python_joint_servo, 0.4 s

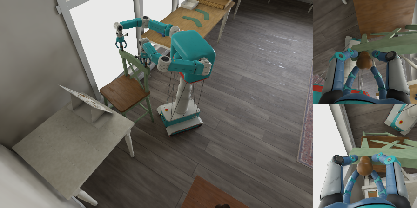R joints 82 67 -67 68 95 -97 -51, 553 -424 278, 0 0 -100, 33 94 0, 47, tips 0 -30 123, 30 0 123, 0 30 123, -30 0 123. L joints 104 9 -70 71 -82 94 51, 407 -100 283, -1 0 -100, 85 -53 0, 47, tips 0 30 123, 30 0 123, 0 -30 123, -30 0 123. Torso joints 405. Base. Camera 764 1134 1302, -22 -58 -78, -94 35 1
right.servo_j([1.436, 1.162, -1.163, 1.191, 1.650, -1.689, -0.888])
right.gripper.move(0.047)
right.move_thumb(0.000, -0.030, 0.123)
right.move_index(0.030, 0.000, 0.123)
right.move_middle(0.000, 0.030, 0.123)
right.move_ring(-0.030, 0.000, 0.123)
left.servo_j([1.817, 0.158, -1.221, 1.231, -1.427, 1.637, 0.885])
left.gripper.move(0.047)
left.move_thumb(0.000, 0.030, 0.123)
left.move_index(0.030, 0.000, 0.123)
left.move_middle(0.000, -0.030, 0.123)
left.move_ring(-0.030, 0.000, 0.123)
torso.move(0.405)
base.move(0.000, 0.000, 0.000)

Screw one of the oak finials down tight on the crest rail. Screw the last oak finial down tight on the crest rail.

right.servo_j([1.429, 1.160, -1.139, 1.190, 1.638, -1.700, -1.716])
left.servo_j([1.837, 0.165, -1.243, 1.228, -1.396, 1.622, 1.706])
left.gripper.move(0.048)
left.move_thumb(0.000, 0.031, 0.123)
left.move_middle(0.000, -0.031, 0.123)
torso.move(0.403)
